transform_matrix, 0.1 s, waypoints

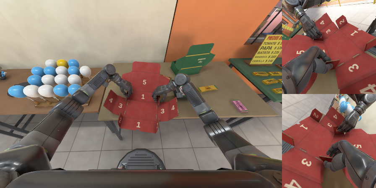R 470 -130 72, -5 1 -100, 16 99 0, 24, tips 15 28 124, 21 66 125, 4 66 125, -12 66 121, -27 69 109. L 514 105 72, -8 1 -100, 17 98 0, 0, tips 15 -41 124, 18 -53 125, 5 -53 125, -12 -53 121, -28 -52 109. Base. Head 0 50. Camera 78 0 632, 63 0 -78, 0 -100 0
right matrix: -0.986 0.157 -0.049 0.470 0.156 0.988 0.011 -0.130 0.050 0.003 -0.999 0.072; gripper: 0.024; thumb: 0.015 0.028 0.124; index: 0.021 0.066 0.125; middle: 0.004 0.066 0.125; ring: -0.012 0.066 0.121; little: -0.027 0.069 0.109
left matrix: -0.982 0.173 -0.075 0.514 0.172 0.985 0.012 0.105 0.076 -0.001 -0.997 0.072; gripper: 0.000; thumb: 0.015 -0.041 0.124; index: 0.018 -0.053 0.125; middle: 0.005 -0.053 0.125; ring: -0.012 -0.053 0.121; little: -0.028 -0.052 0.109
base: 0.000 0.000 0.000
head: -0.001 0.873

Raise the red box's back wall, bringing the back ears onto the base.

right matrix: -0.983 0.165 -0.085 0.471 0.165 0.986 0.012 -0.129 0.085 -0.002 -0.996 0.072; gripper: 0.022; index: 0.022 0.066 0.125; middle: 0.004 0.063 0.125; ring: -0.012 0.064 0.121; little: -0.027 0.066 0.109
left matrix: -0.982 0.171 -0.075 0.513 0.170 0.985 0.013 0.107 0.076 0.000 -0.997 0.068; thumb: 0.019 -0.071 0.108; index: 0.020 -0.036 0.118; middle: 0.005 -0.045 0.121; ring: -0.012 -0.050 0.120; little: -0.027 -0.052 0.109
base: 0.000 -0.001 0.000
head: 0.001 0.870
